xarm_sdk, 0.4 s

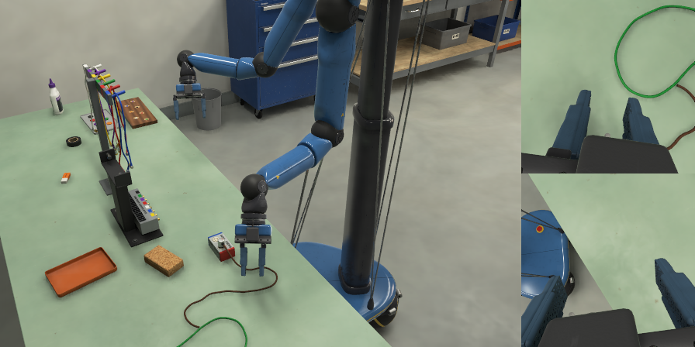R 534 -239 186, -2 57 -82, 100 4 0, 94. L 342 582 124, 8 66 -74, 99 -12 0, 36. Base. Camera 375 1541 1056, -5 -84 -54, -100 7 -2
right.set_servo_cartesian([534.3, -239.3, 185.7, 179.9, -34.9, 92.4])
right.set_gripper_position(848)
left.set_servo_cartesian([342.2, 581.6, 123.9, 179.9, -41.9, 83.2])
left.set_gripper_position(327)
base.move(0.0, 0.0, 0.0)

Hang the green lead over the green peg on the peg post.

right.set_servo_cartesian([534.7, -240.6, 185.2, 179.9, -35.0, 92.4])
left.set_servo_cartesian([342.7, 580.3, 124.4, 179.9, -41.9, 83.2])
base.move(-11.1, 37.3, -1.4)
